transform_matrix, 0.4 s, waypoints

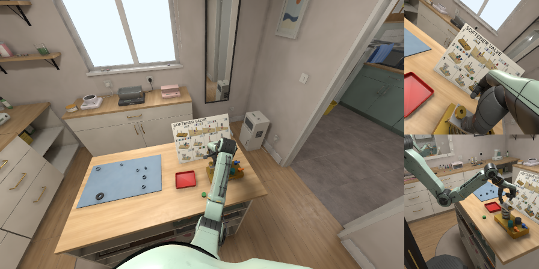R 505 -394 162, 0 0 -100, 95 -32 0, 33, tips 18 19 149, 19 89 149, 8 52 90, -14 48 80. Camera 67 -45 860, 63 -40 -67, -54 -84 -1
matrix: 0.317 0.948 0.000 0.505 0.948 -0.317 0.001 -0.394 0.002 0.000 -1.000 0.162; gripper: 0.033; thumb: 0.018 0.019 0.149; index: 0.019 0.089 0.149; middle: 0.008 0.052 0.090; ring: -0.014 0.048 0.080

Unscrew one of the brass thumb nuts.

matrix: 0.339 0.941 0.001 0.487 0.941 -0.339 0.000 -0.376 0.000 0.001 -1.000 0.164; gripper: 0.027; thumb: 0.020 0.025 0.149; middle: 0.008 0.052 0.089
